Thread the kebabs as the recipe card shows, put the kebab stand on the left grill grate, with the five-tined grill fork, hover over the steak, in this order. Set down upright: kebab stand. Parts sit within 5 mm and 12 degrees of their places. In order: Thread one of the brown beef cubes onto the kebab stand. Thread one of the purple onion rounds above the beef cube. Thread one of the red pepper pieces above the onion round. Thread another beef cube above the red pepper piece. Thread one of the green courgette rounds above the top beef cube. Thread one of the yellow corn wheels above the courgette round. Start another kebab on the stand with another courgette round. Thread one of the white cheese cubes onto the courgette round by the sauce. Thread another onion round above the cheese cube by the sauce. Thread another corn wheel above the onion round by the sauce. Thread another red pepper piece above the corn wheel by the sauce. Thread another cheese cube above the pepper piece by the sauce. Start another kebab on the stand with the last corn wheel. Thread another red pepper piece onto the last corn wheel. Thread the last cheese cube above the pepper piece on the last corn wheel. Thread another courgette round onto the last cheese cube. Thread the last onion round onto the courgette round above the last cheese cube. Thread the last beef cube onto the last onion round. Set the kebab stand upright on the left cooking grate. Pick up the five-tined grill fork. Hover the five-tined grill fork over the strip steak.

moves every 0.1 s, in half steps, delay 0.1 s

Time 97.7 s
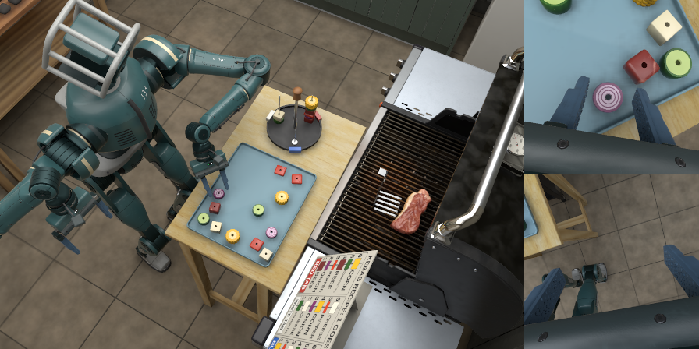C561 R390795371525596484445500417110e318789366 L463858432525582449410501456049e494808521

L500526500
L500518500
L500508500
hold
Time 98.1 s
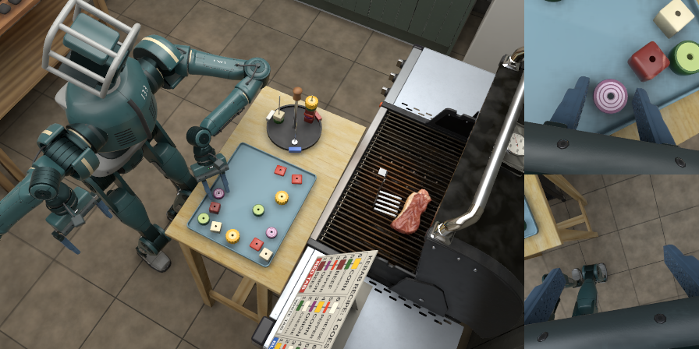C561 R390795371525596484445500417110e318789366 L463862432526582449410501456049e494811521

hold
L500500500500500500495
hold
L500500500500500500495
hold
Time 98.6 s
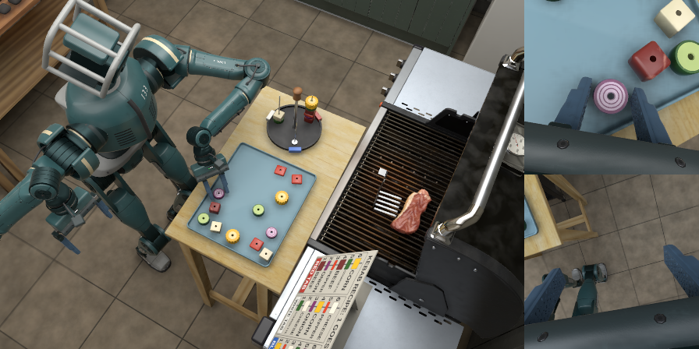C561 R390795371525596484445500417110e318789366 L463862432526582449410501456040e494811521

L500500500500500500495
hold
L500500500500500500495
hold
L500496500500500500495
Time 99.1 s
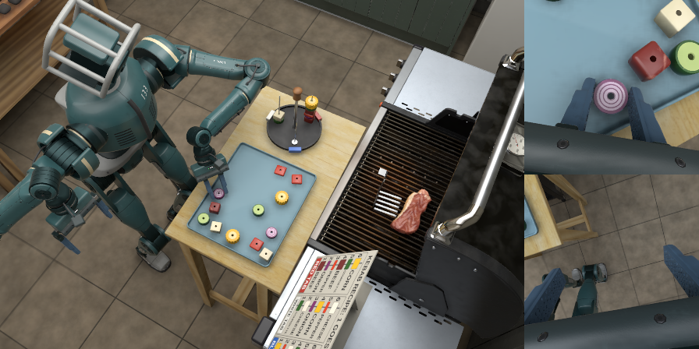C561 R390795371525596484445500417110e318789366 L463862432526582449410501456037e494811521

L500486500
L503472503
L506458508
L517452522
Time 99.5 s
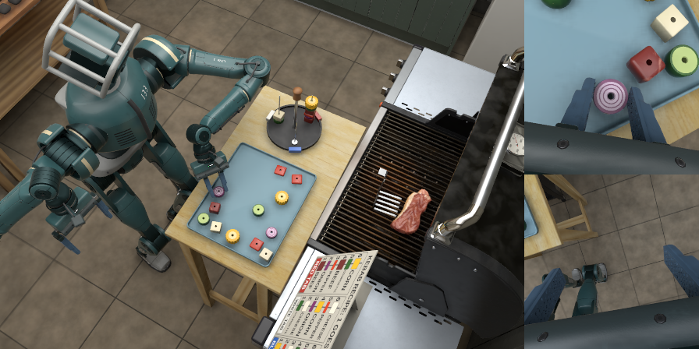C561 R390795371525596484445500417110e318789366 L464855434526582449410501456037e494808522

L538452545e503464564
L552456561500498500500
L555460570
L555460575
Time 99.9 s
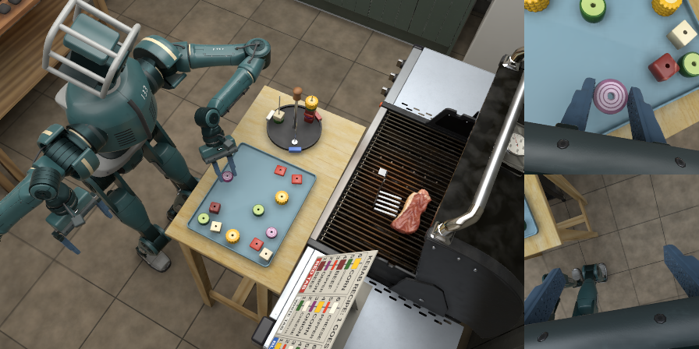C561 R390795371525596484445500417110e319789366 L475845447526582449411501455037e494802540

L554458577501498499500
L551460577
L551462580500498500500e457488597
L548462582500496500500e450486596
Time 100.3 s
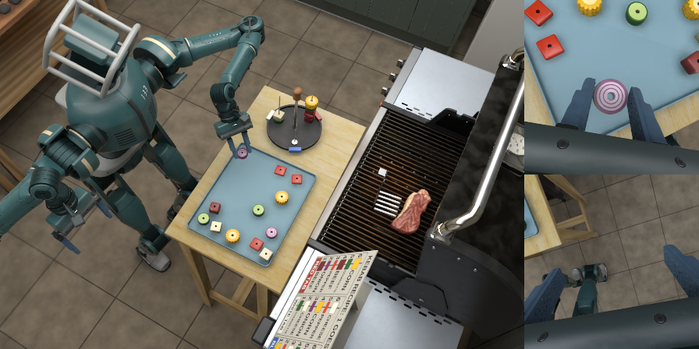C561 R390795371525596484445500417110e318789366 L486837462527582450411501454037e487799563

L544462584
L540464585
L537464586501498501500
L534466591
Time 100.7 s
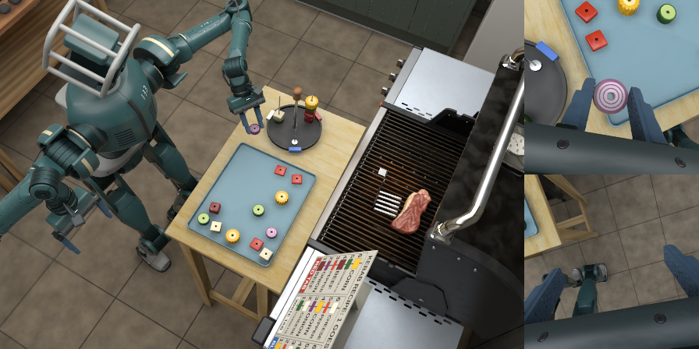C561 R390795371525596484445500417110e318789366 L496828484527582450412500452037e474799582

L530470593500498500500
L527474593
L527478596
L530484590
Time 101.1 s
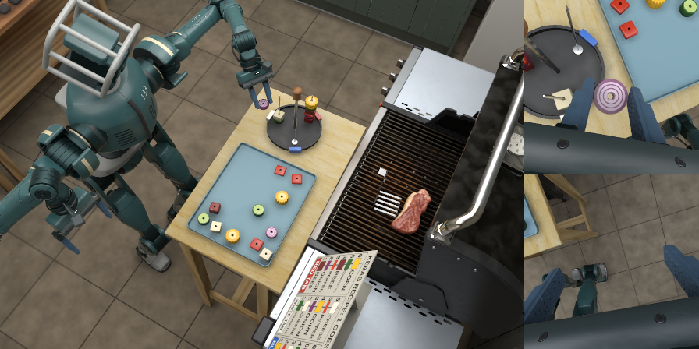C561 R390795371525596484445500417110e318789366 L502823502527582450412500452037e459802595

L531492577
L529498556501498501500
L525500538
L516500521
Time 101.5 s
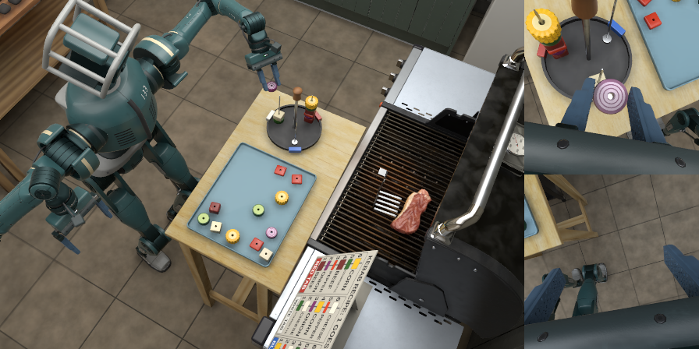C561 R390795371525596484445500417110e318789366 L508822515527583451413499451037e452804599

L507500510
hold
hold
L510500484
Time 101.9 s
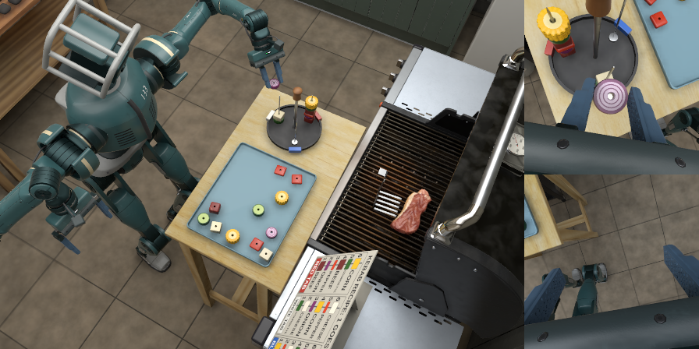C561 R390795371525596484445500417110e319789366 L509822516527583451413500451037e452804599

L519500468
L522500463
L519502468
L512506481
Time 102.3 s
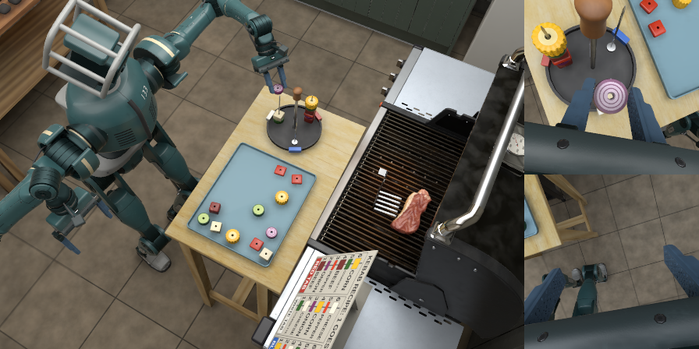C561 R390795371525596484445500417110e319789366 L513822509527583451413500451037e459802595

L505512491
L500520497
L499528499
L500538500
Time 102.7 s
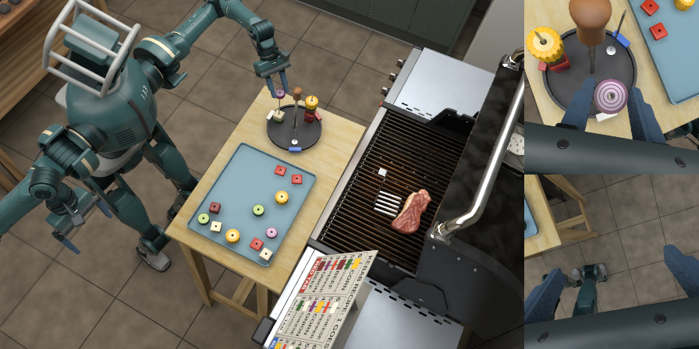C561 R390795371525596484445500417110e319789366 L514827508527583451413500451037e459802595

L501550501
L500568500
L500580500
L500574503
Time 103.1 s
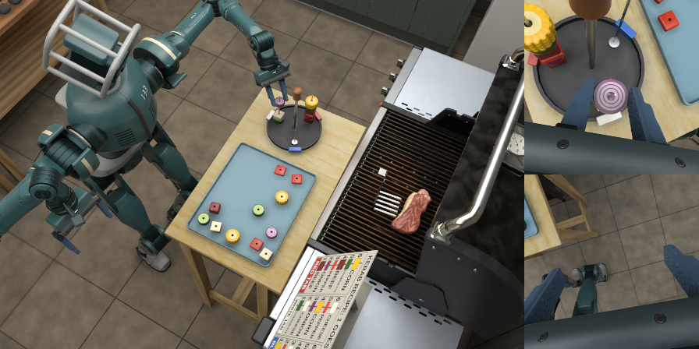C561 R390795371525596484445500417110e319789366 L514843508527583451413499451037e456803597

L499562501
L499544499
L500528500
L500512500
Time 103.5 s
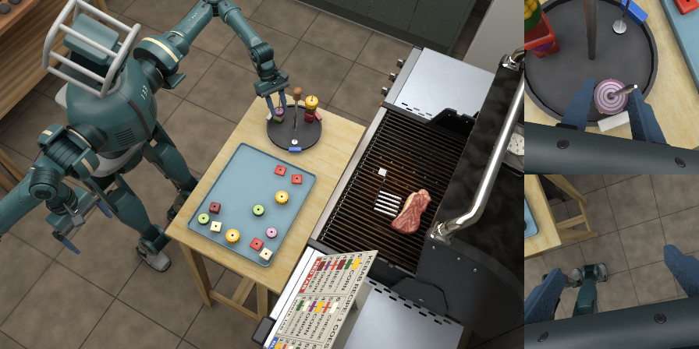C561 R390795371525596484445500417110e319789366 L514851508527583451413500451037e456802597

hold
hold
L500500500500500500519
hold
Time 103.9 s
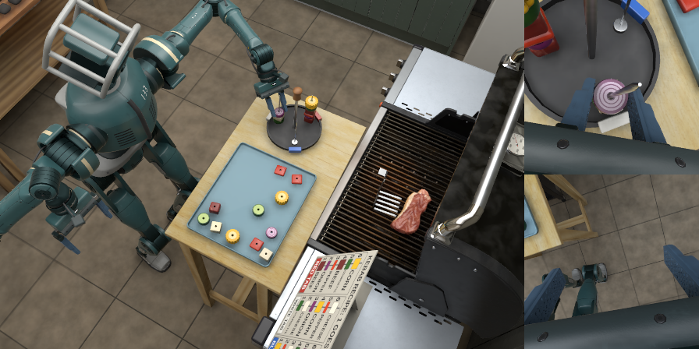C561 R390795371525596484445500417110e319789366 L514851508527582451413500451041e455802597

hold
hold
hold
hold
Re500498500 L497496506e493508504
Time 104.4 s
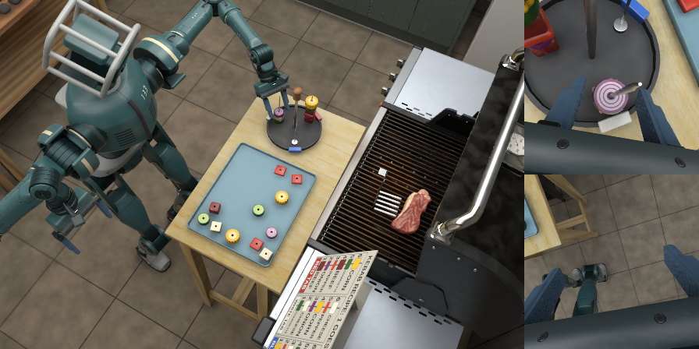C561 R390795371525596484445500417110e319789366 L514851508527583451413500451056e455802597

L492486514
L482472524
L474462533
L458454521
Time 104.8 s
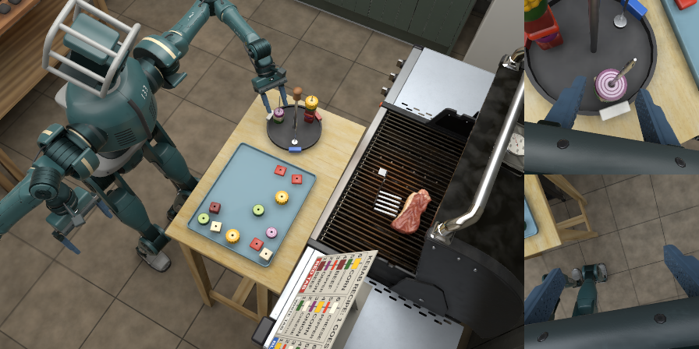C561 R390795371525596484445500417110e318789366 L509844514528582451413500451056e449804600

L442452488
L441460455
L453472427500498500500
L474486409
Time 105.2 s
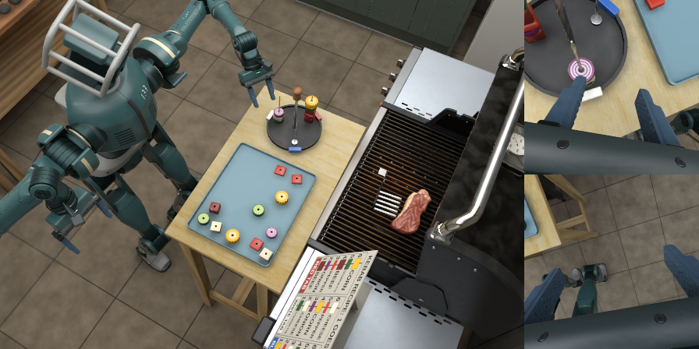C561 R390795371525596484445500417110e318789366 L498837505528582451413500450056e451803600

L492498401
L506508401
L516512402500500500500
L522516405
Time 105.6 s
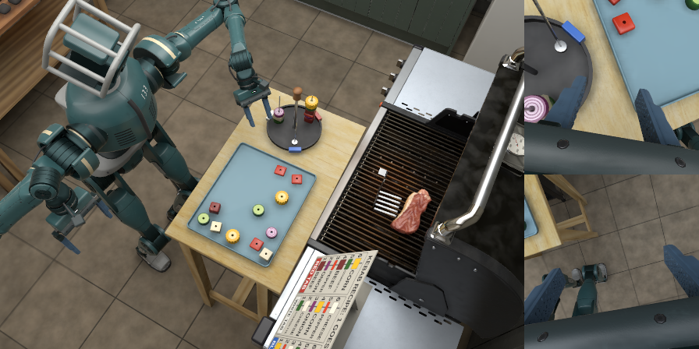C561 R390795371525596484445500417110e318789366 L499838483528583451413500450056e472802584

L529518406e572496414
L534520407500498500500
L534522410
L535526409
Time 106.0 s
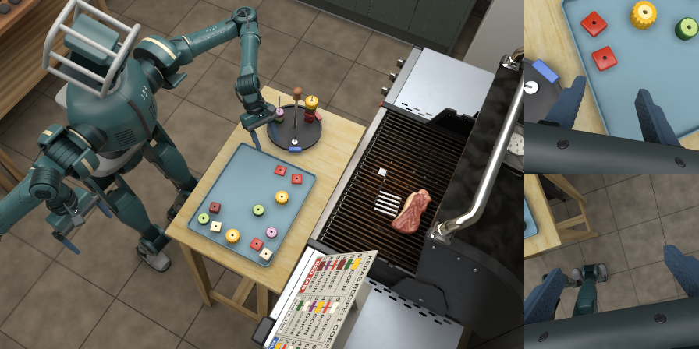C561 R390795371525596484445500417110e319789366 L505842463529583452414501449056e487802565

L538528412
L538528412499498499500
L535530412
L529530417e518506415
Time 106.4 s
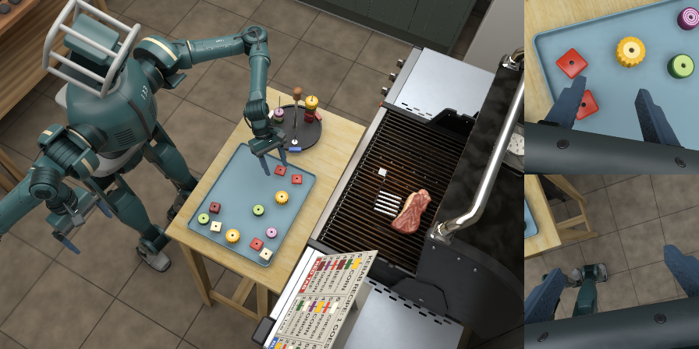C561 R390795371525595483445500417110e319789366 L512848442529583452414501449056e493804545

L523526427
L516520443
L509516462
L505508477
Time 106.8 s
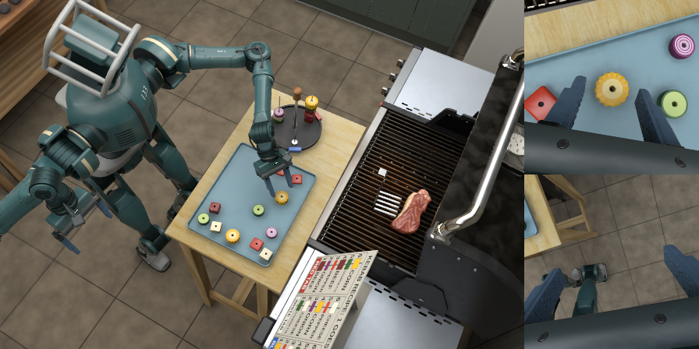C561 R390795371525596484445500417110e319789366 L515853429530583452414501449056e495806531

L503502491
hold
hold
hold
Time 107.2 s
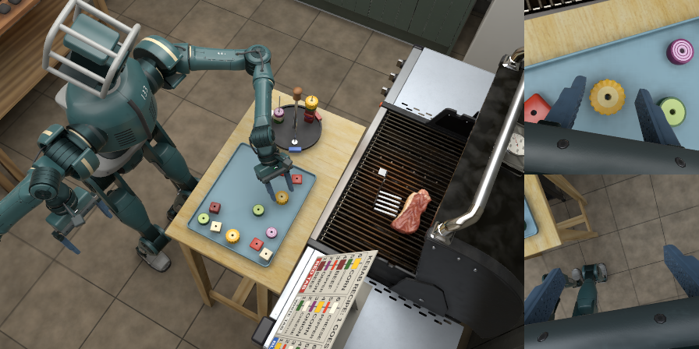C561 R390795371525596484445500417110e319789366 L515854428530582452414501449056e495806530

L501510501
L501518501
L501522501
L500524500
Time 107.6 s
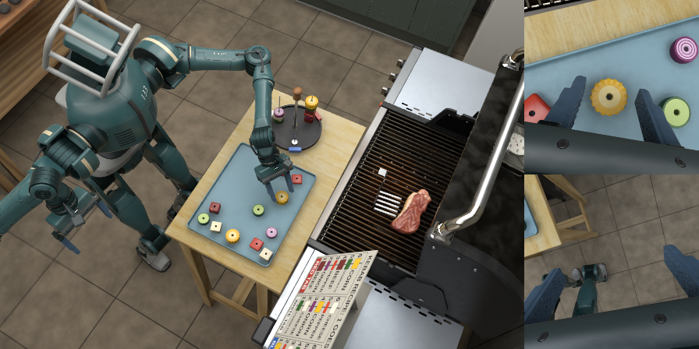C561 R390795371525596484445500417110e319789366 L515857428530582452414501449056e495807530

L500520500
L500512500
L500506500
hold
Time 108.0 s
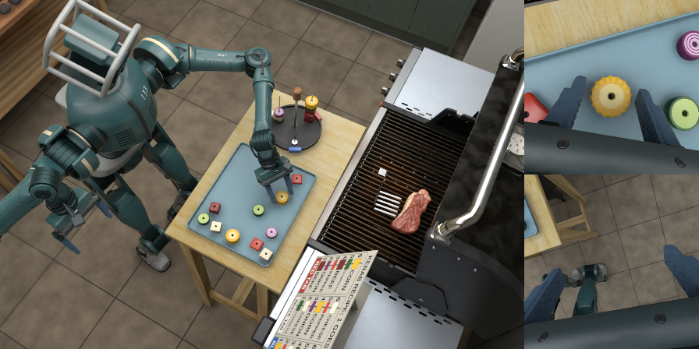C561 R390795371525596484445500417110e319789366 L515860428530582452414501449056e495809530

hold
L500500500500500500495
hold
L500500500500500500495
L500500500500500500495
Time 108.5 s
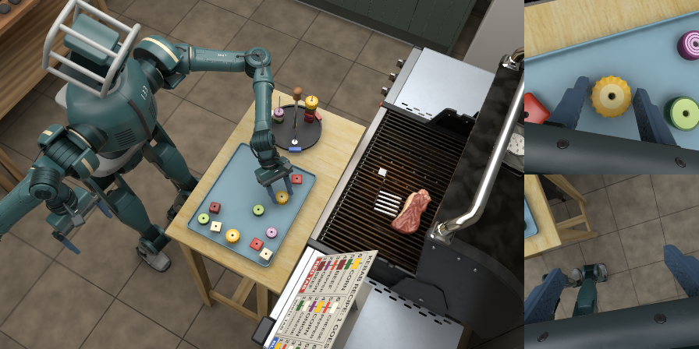C561 R390795371525596484445500417110e319789366 L515860428530582452414501449048e495809530

L500500500500500500495
L500500500500500500495
L500500500500500500495
hold
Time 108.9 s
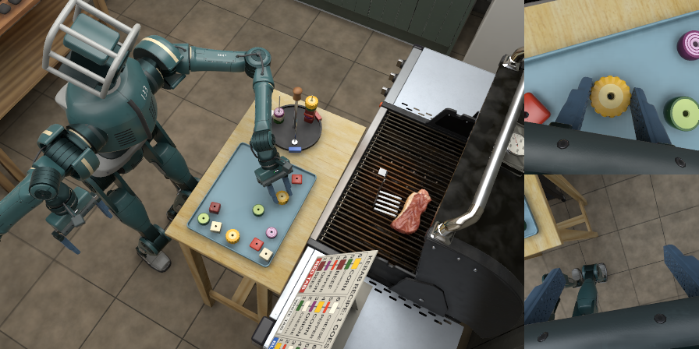C561 R390795371525596484445500417110e319789366 L515860428530582452414501449043e495809530

L500500500500500500495
L500492500
L499482501500500500504
L499464504
L497450511
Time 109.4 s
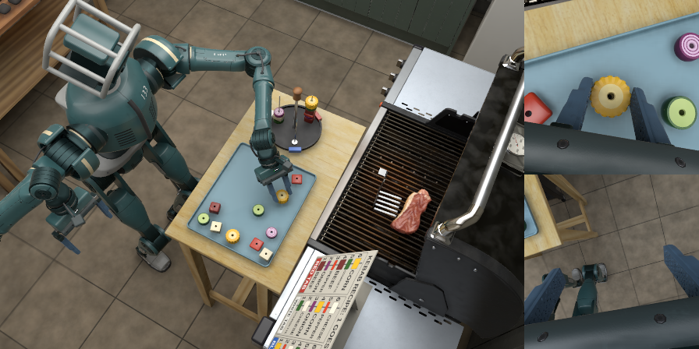C561 R390795371525596484445500417110e319789366 L515854429530582452414501449042e495807531

L494446535
L488448561500498500500
L486450578
L485450582
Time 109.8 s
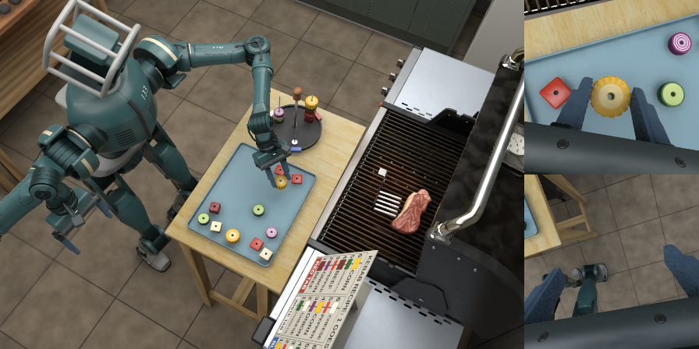C561 R390795371525596484445500417110e319789366 L513843443531582452415501448042e494803543

L486450584e479478580
L486450584e473474580
L488452585e469482576
L489454584
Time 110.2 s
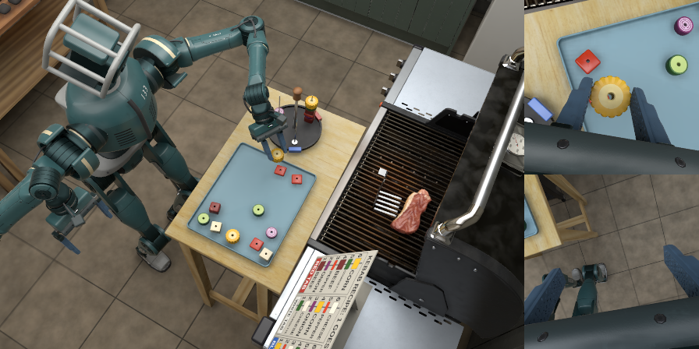C561 R390795371525596484445500417110e318789366 L511833459531582452415501448042e488798560

L489454587
L489454587
L492456589501498501500
L495458589
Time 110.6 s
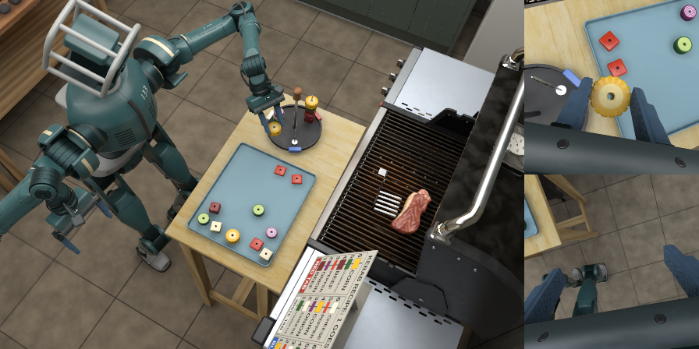C561 R390795371525596484445500417110e319789366 L509822481530582452415501447042e479798576

L496462591
L498470592
L500482595
L500494595
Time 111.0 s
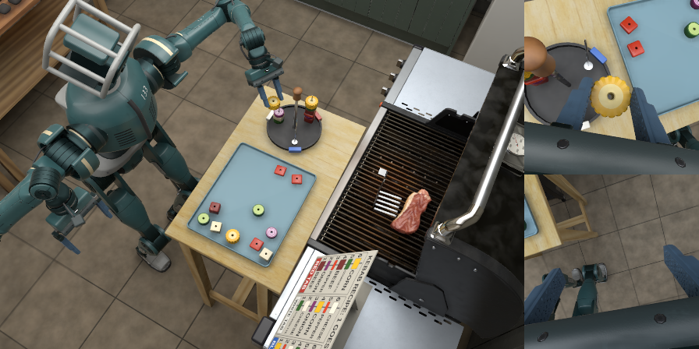C561 R390795371525596484445500417110e319789366 L509816499530583452415501447042e466800590

L500506586500498500500
L499514568
L498514548
L498512534
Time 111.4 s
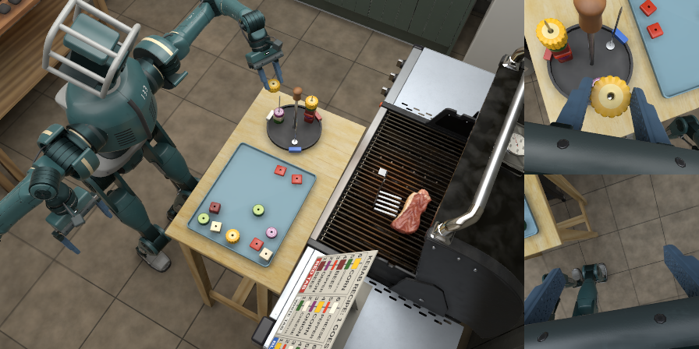C561 R390795371525596484445500417110e319789366 L509818514531582452416500447042e454803598

L499506518
hold
L500500500
hold
L501500496
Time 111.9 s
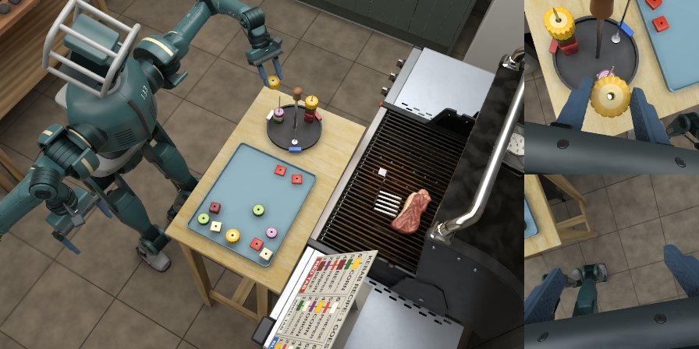C561 R390795371525596484445500417110e319789366 L508819516530583452416500446042e452804599

L511500483
L522500468
L526502464
L522502468
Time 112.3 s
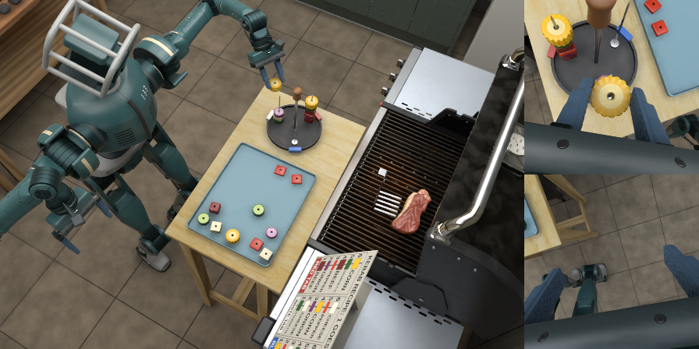C561 R390795371525596484445500417110e319789366 L512819512530583453415500447042e458802596

L514506480
L507512490
L501520496
L500526500
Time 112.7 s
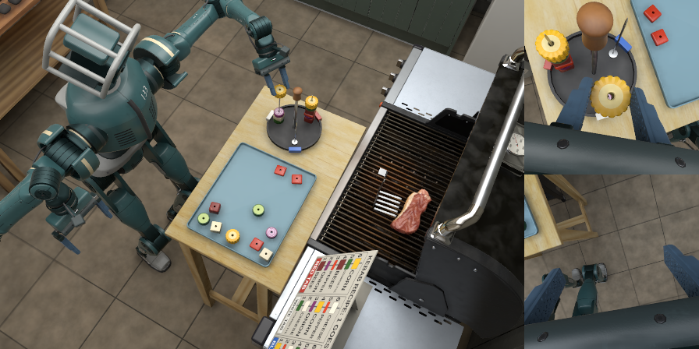C561 R390795371525596484445500417110e319789366 L514821508530583452416500446042e460802594

L501534501
L500544500
L499558501
L499570501
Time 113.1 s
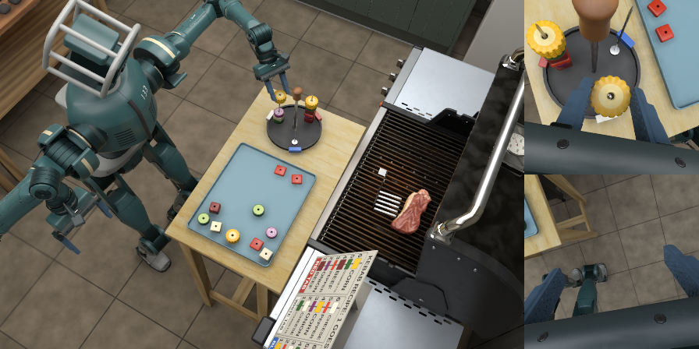C561 R390795371525596484445500417110e319789366 L514832508530583453416500446042e457803596

L500566500
L500552500
L500538500
L500522500
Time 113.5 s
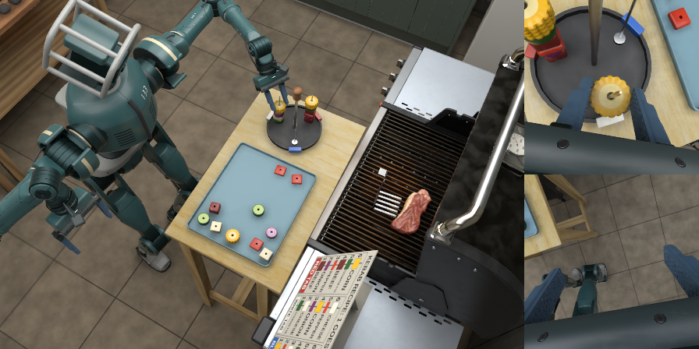C561 R390795371525596484445500417110e319789366 L514844508530583452416500447042e456803597

L500510500
hold
hold
L499500501500500500511
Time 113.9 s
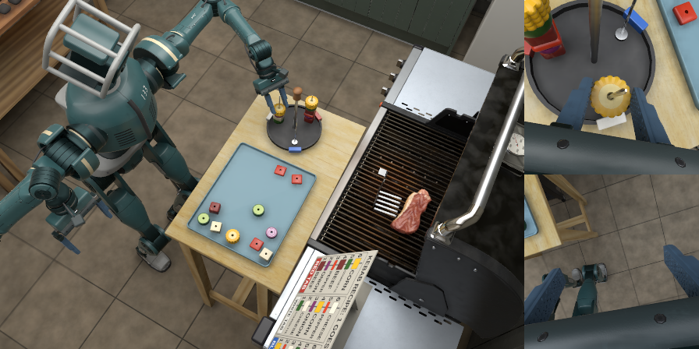C561 R390795371525596484445500417110e319789366 L514845508531582452416500446042e455803597

hold
hold
hold
L496496504
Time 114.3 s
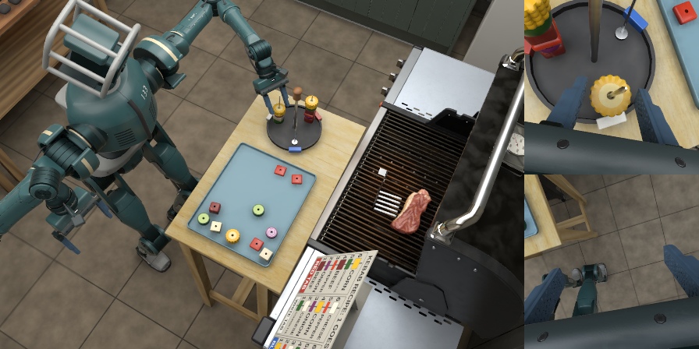C561 R390795371525596484445500417110e319789366 L514845508531582452416500446053e455803597

Re500498500 L490486513e485508507
L482470524500498500500
L474456530500496500500
L465442519500490500500
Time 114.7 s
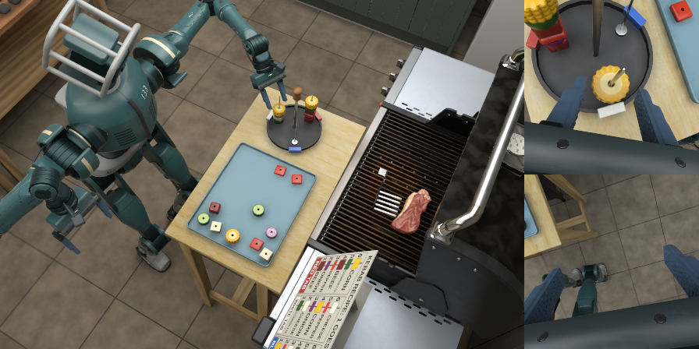C561 R390795371525596484445500417110e318789366 L510839513531582453416500445053e450804600

L456426494500482500500
L461430460501476501500
L476444430501474501500
L495468410500472500500
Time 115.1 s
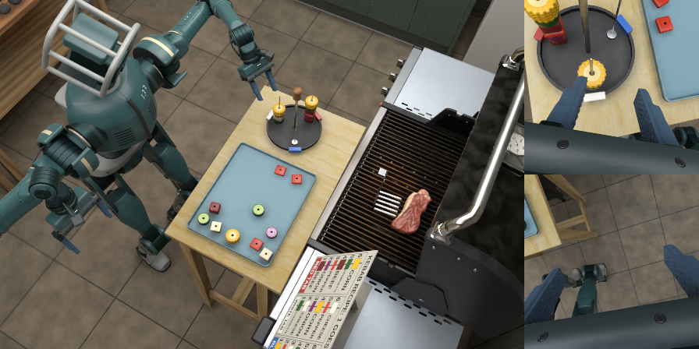C561 R390795371525596484445500417110e318789366 L502824503540583460429501430053e457802596

L512496404499470501500
L526516406499470501500
L536530410500468500500
L542540416499466499500e574494399
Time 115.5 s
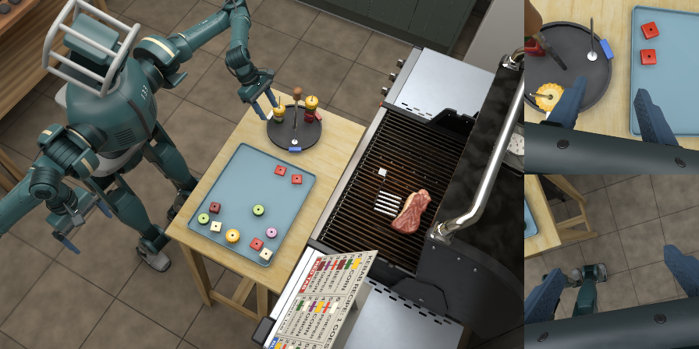C561 R390795371525596483445500417110e318789366 L507827485547583470444501417053e480799575

L545548418499466499500e562494398
L548552424500466500500e552504397
L549556428500466500500
L549558428499466499500
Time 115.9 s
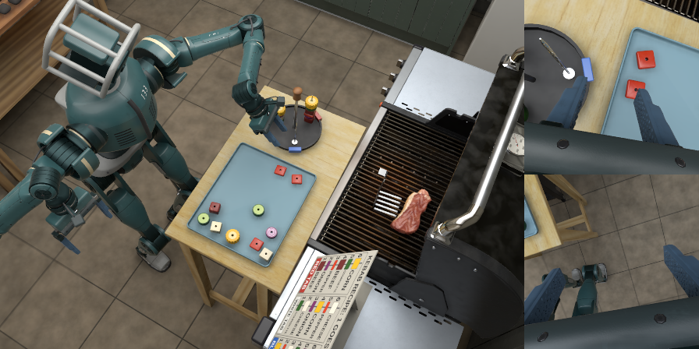C561 R390795371525596484445500417110e318789366 L518840465555582485471501404053e492800552

L550558431499468499500
L545554435500472500500
L540548444500478500500
L532536456500484500500
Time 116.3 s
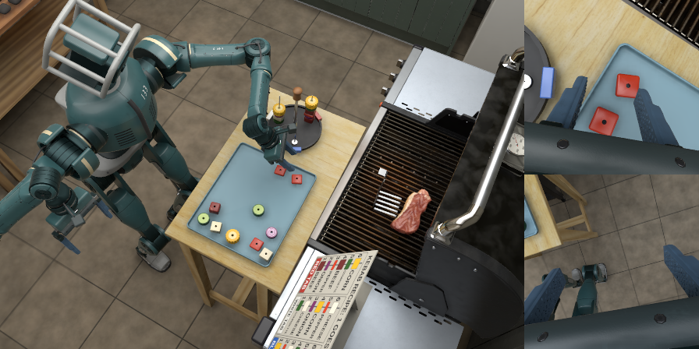C561 R390795371525596484445500417110e318789366 L526850453557582495489502401053e495805532

L521526467500488500500
L514514480
L507506493499498499500
hold
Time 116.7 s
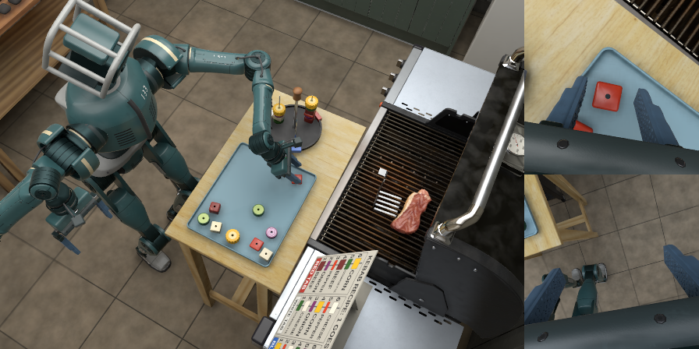C561 R390795371525596484445500417110e318789366 L529853448557582498495501400053e495806525

hold
hold
L500512500500502500493
L500524500
L500532503500502500500
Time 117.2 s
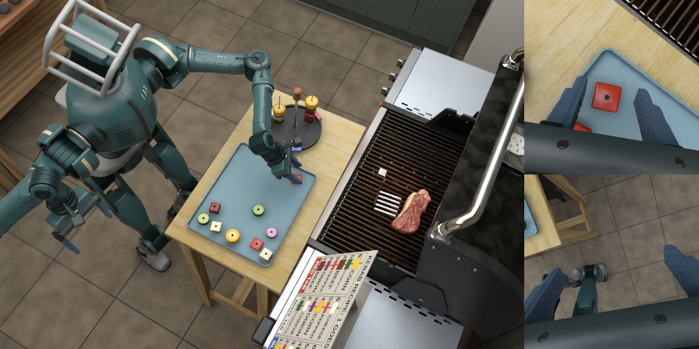C561 R390795371525596484445500417110e318789366 L529856448557582497494501400046e495808525

L501532501
L500526500
L499518499
hold
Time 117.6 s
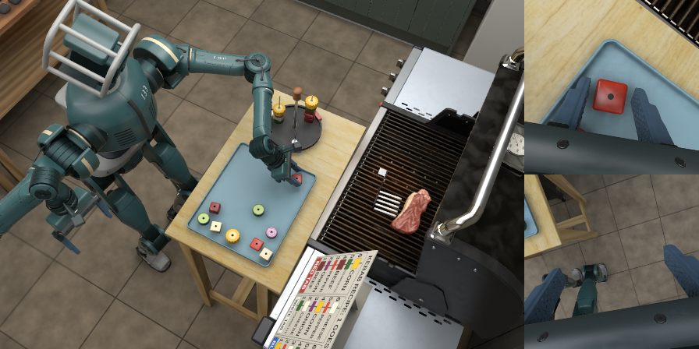C561 R390795371525596484445500417110e318789366 L529861448557582497493501400046e494810525

L500502500
hold
hold
L500500500500500500495
hold
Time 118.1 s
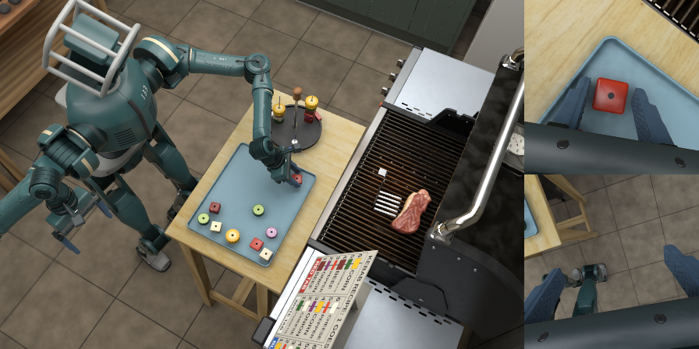C561 R390795371525596484445500417110e318789366 L529862448558582497493501400041e494811525

L500500500500500500495
hold
L500500500500500500495
hold
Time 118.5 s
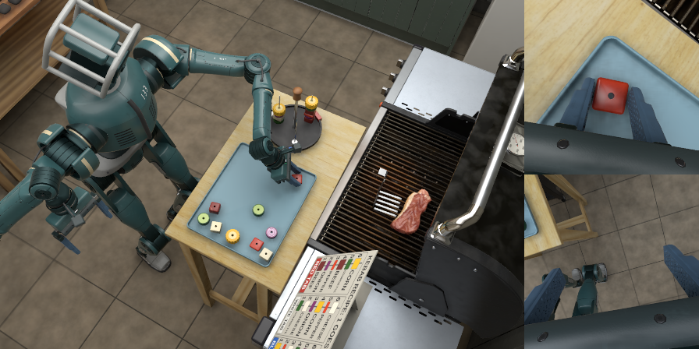C561 R390795371525596484445500417110e318789366 L529862448558582497493501400035e494811525

L500500500500500500495
hold
L500500500500500500495
L500500500500500500504
L500496500
